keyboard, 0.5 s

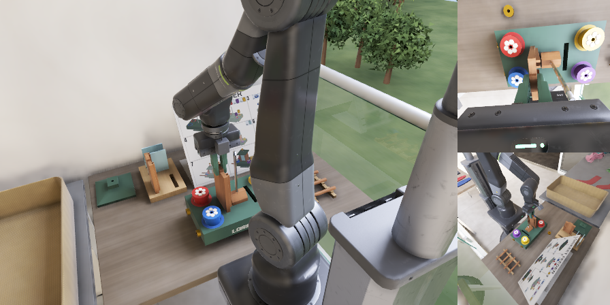R -55 529 683, 0 100 0, 91 0 41, 12. Base. Camera 738, -3 57 82, 100 6 0

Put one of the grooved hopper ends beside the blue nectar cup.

> f9 x12
